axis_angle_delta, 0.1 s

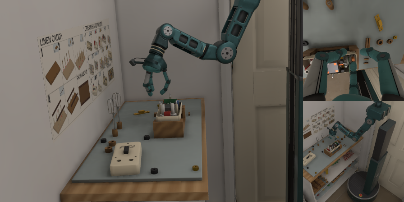R 516 127 153, 9 -16 -98, -54 -83 9, 41, tips 0 -29 152, 25 14 152, -25 14 153. Base. Camera 333 1718 527, 12 -96 -25, -99 -10 -8

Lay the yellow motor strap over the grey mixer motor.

position: 0.6 -1.5 0.3; rotation: -0.29 -0.05 0.96 15.6; gripper: 4.1; thumb: 0.0 0.0 0.0; index: 0.0 0.0 0.0; middle: 0.0 0.1 0.0
base: 0.0 0.0 0.0
